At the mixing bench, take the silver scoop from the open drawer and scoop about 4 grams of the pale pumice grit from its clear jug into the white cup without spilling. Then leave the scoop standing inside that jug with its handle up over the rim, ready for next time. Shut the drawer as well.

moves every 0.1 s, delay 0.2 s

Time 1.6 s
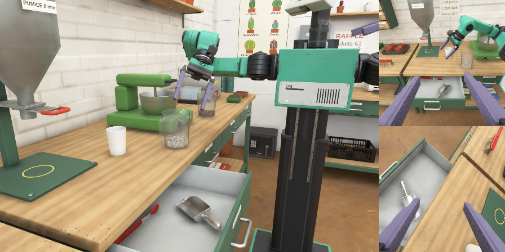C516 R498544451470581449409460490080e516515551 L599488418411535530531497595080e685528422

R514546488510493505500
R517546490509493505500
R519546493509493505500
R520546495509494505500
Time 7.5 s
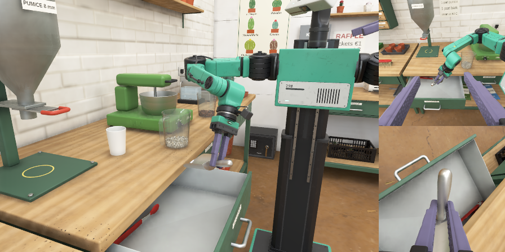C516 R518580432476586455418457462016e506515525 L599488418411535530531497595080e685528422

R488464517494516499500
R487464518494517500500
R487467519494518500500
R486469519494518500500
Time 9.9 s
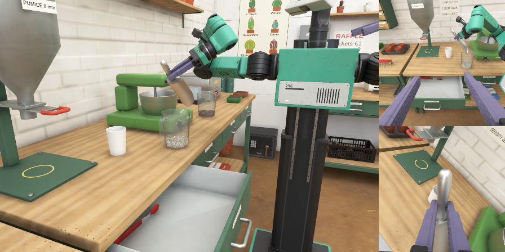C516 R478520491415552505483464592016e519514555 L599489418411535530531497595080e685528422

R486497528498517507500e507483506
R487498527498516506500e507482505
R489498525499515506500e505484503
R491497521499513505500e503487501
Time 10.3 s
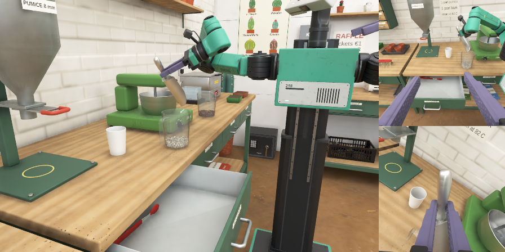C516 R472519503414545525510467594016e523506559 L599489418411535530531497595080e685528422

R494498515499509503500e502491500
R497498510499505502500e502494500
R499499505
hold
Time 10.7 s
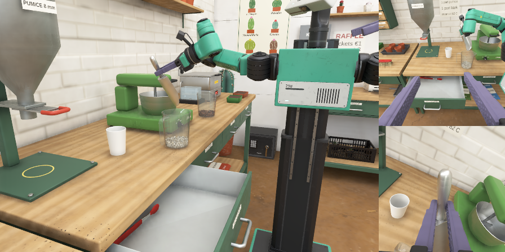C516 R468519510417541538527469591016e524503559 L599489418411535530531497595080e685528422

hold
hold
R501499500500501500500
hold
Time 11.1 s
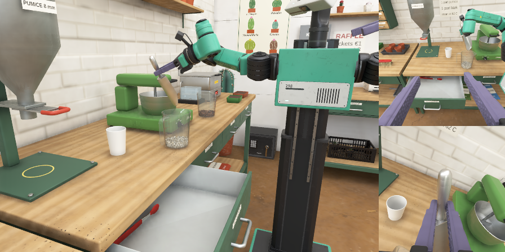C516 R467519511417540539529470591016e524502559 L599489418411535530531497595080e685528422

R502501501500500501500
R503506503499501503500
R505514504498503505500e502492499
R508523504498505507500e499488495
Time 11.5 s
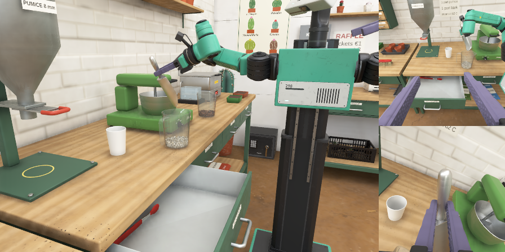C516 R468520512417539540531471591016e524502559 L599489418411535530531497595080e685528422

R509528505498506509500e495488490
R509530506497506510500e493482484
R509530506497506509500e490475475
R509527505497506508500e487474466
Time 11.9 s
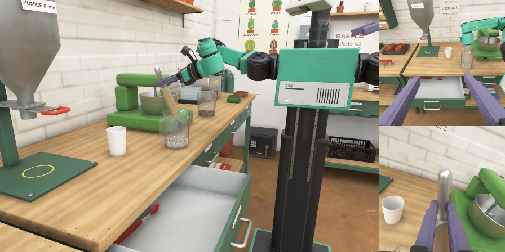C516 R470531513416530545540478589016e524498557 L599489418411535530531497595080e685528422

R509525505497506508500e485479461
R508524504498505507500e485486459
R507522504498504507500e486494460
R507520503498502505500e489498466
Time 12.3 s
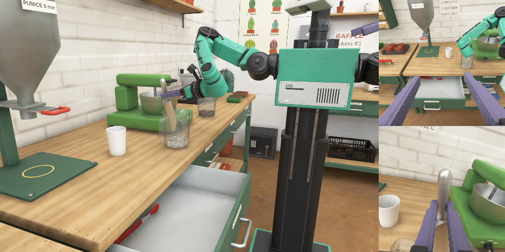C516 R474544515417519552551488585016e517486539 L599489418411535530531497595080e685528422

R506516502499500503500e493500472
R506512502500500503500e494502477
R507510502e495503480
R509507502e498500485
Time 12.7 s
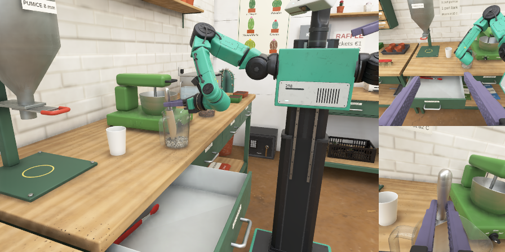C516 R476551515417515553553493585016e513486529 L599489418411535530531497595080e685528422

R511504502500500499500e499498491
R510502502500500496500e503493494
R507501502500500492500e507487498
R501501502501500489500e510483504
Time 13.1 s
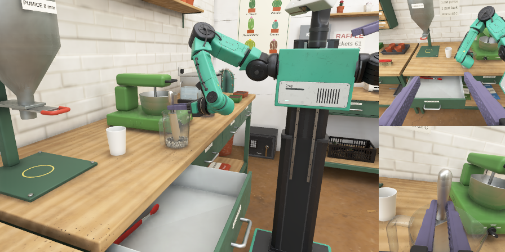C516 R480554516417515553553492585016e512485521 L599489418411535530531497595080e685528422

R496501501501500487500
R493499500501500487500
R491497499501499488500
R492491500501499492500
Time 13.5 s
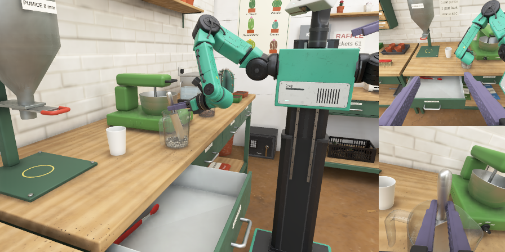C516 R479554516421529553550482585016e518477524 L599489418411535530531497595080e685528422

R496484500500499496500e512488513
R499478500500499499500e514488514
R501473501500499502500e515489515
R502471501e514494518
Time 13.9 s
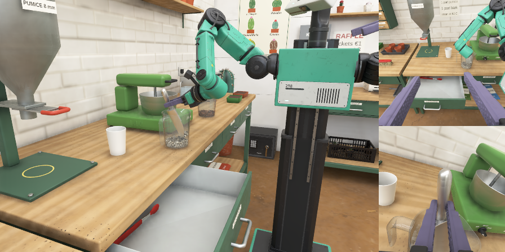C516 R476549515423536552547477585016e524471530 L599489418411535530531497595080e685528422

R503473501500500503500e511497520
R502479501e509498514
R501485501e507497507
R500492501500499501500
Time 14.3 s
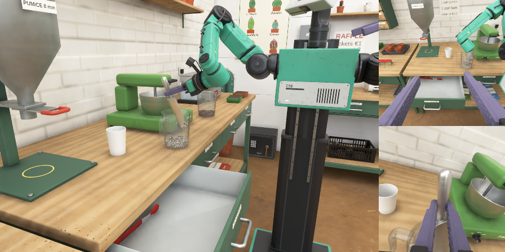C516 R477538515421534551547479586016e529469537 L599489418411535530531497595080e685528422

hold
hold
hold
hold
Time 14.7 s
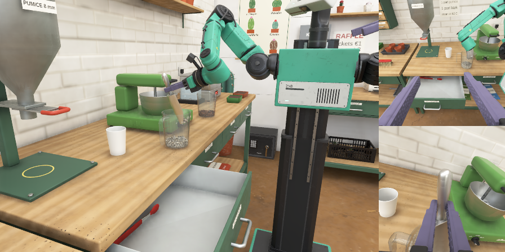C516 R477536515420533551546479586016e531468539 L599489418411535530531497595080e685528422

hold
hold
R506496501499500506500
R511494502499500512500
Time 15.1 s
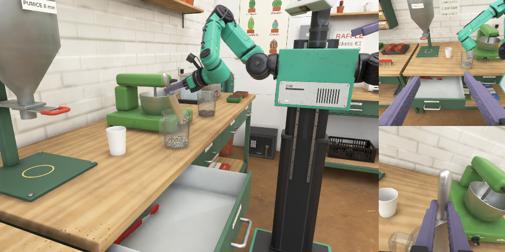C516 R477536515420533551546479586016e531468539 L599489418411535530531497595080e685528422

R513494502499500514500
R513495502498501514500
R513496503498501514500
R513497504498500514500e488502473
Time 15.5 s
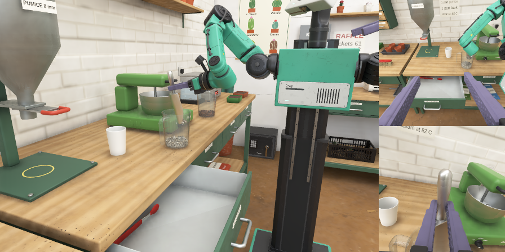C516 R481534516416520550549489587016e529469536 L599489418411535530531497595080e685528422

R513498504499500514500e495493456
R511499502499501511500e501492451
R501499499500501500500
R491499499501501489500e514488519
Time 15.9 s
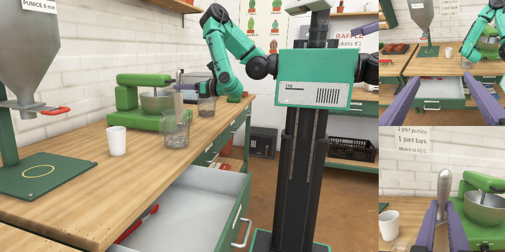C516 R486533517413503550550502587016e524469523 L599489418411535530531497595080e685528422

R487501502501500484500e514492535
R487502502501499484500e511497533
R492501500501499490500e506500519
hold
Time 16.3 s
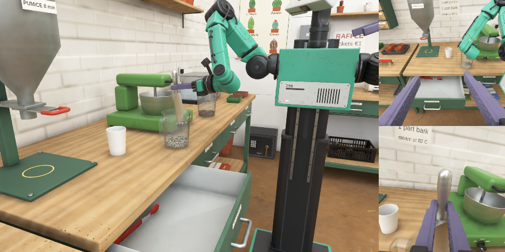C516 R483534516415516551550492586016e529465526 L599488418411535530531497595080e685528422

hold
hold
hold
hold
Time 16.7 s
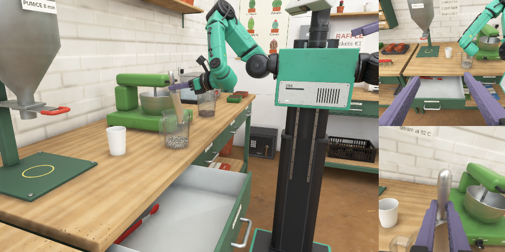C516 R481534516416520551549489586016e531465531 L599489418411535530531497595080e685528422

R501499503
R501499503
hold
hold
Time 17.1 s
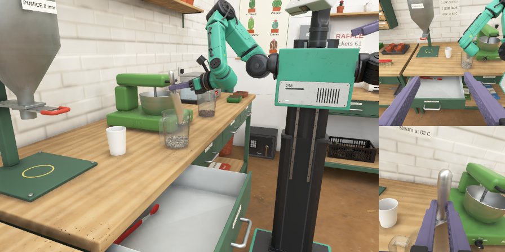C516 R481534517416520550549489586016e531465531 L599488418411535530531497595080e685528422

hold
hold
hold
hold
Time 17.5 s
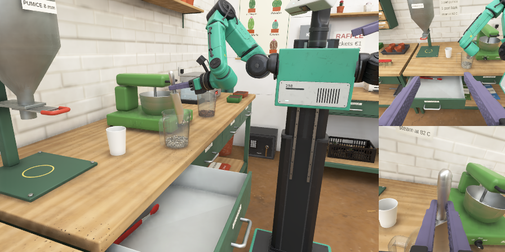C516 R481534516416520551549489586016e531465531 L599489418411535530531497595080e685528422

R499499500501499499500
R497500499501498496500e501504509
R493501497502497492500e502506519
R490502496503496489500e502507522
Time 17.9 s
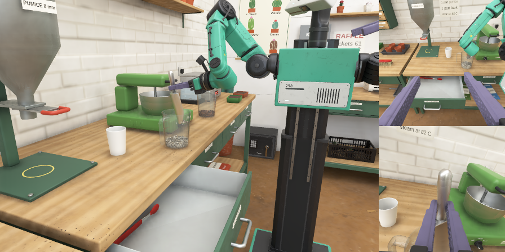C516 R481534516416521550548487587016e531465531 L599489418411535530531497595080e685528422

R487502495503494486500e503509525
R486502494504493484500e502513527
R486503494504493484500e499517525
R486503494504493484500e497519521
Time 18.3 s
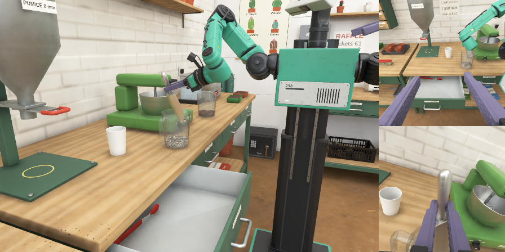C516 R475535513419537545537473589016e533470544 L599488418411535530531497595080e685528422

R486502493504493484500e495517516
R486502493504493484500e496511508
R488502493504492484500
R490501492504490485500
